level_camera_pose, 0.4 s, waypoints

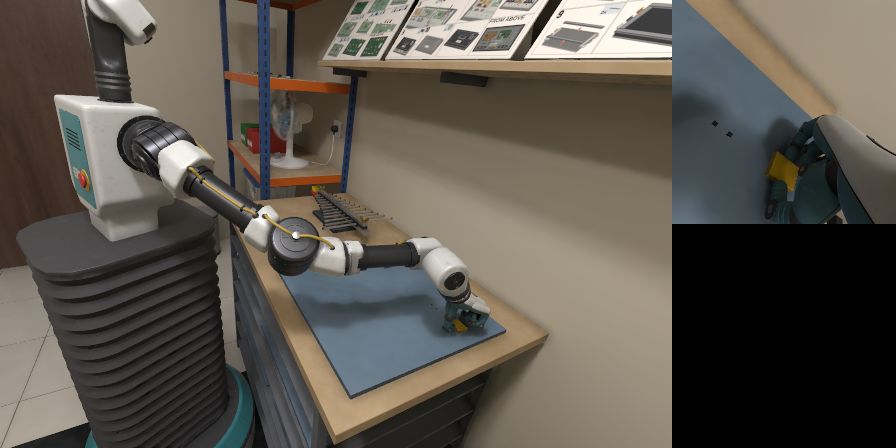R 349 533 587, 4 100 -8, 89 0 46, 13, tips 18 27 107, 18 65 108, 6 43 65, -9 41 57, -21 40 53. Base. Camera 542, 4 42 91, 100 -9 0
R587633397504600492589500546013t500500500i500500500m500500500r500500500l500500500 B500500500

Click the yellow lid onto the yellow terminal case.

R587629399504600492589500546000t501507497i502489495m500501498r499503498l500501498
